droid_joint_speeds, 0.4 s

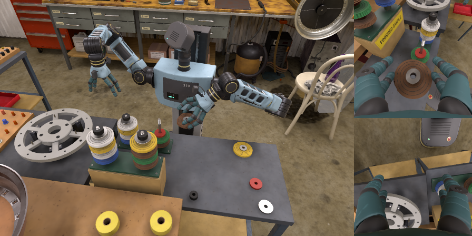R joints 13 136 16 108 -36 99 114, 329 -315 985, 0 0 -100, 0 100 0, 112, tips 19 -66 131, 19 66 131, -19 66 131, -19 -66 131. L joints 102 67 -61 125 -65 69 -85, 400 103 982, 36 -67 -65, -88 -48 0, 77, tips 19 47 131, 19 -47 131, -19 -47 131, -19 47 131. Torso joints 441. Base. Camera 1088 273 1610, -71 -21 -67, -29 96 1

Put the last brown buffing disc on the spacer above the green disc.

[0.00, 0.00, 0.00, 0.00, 0.00, 0.00, 0.00, 0.00, 0.000, 0.000, 0.000, 0.000, 0.000, 0.000, 0.000, 0.000, 0.000, 0.000, 0.000, 0.000, 0.14, -0.74, -0.16, -0.41, -0.23, -0.05, 0.15, 0.31, 0.000, 0.000, 0.000, 0.000, 0.000, 0.000, 0.000, 0.000, 0.000, 0.000, 0.000, 0.000, -0.001, 0.000, 0.000, 0.000]
